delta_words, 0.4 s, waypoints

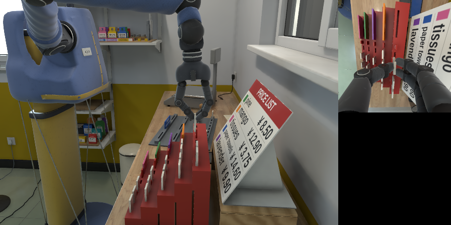R 84 286 885, 7 100 1, 100 -7 -7, 0, tips 0 -12 176, 15 10 178, -15 11 177. Base. Camera 586, 0 30 95, 100 1 0

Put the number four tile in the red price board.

R right 3 down 28 near 37 tipnear 1 cw 2 open 1t500525487i500481491m500482492 B500500500
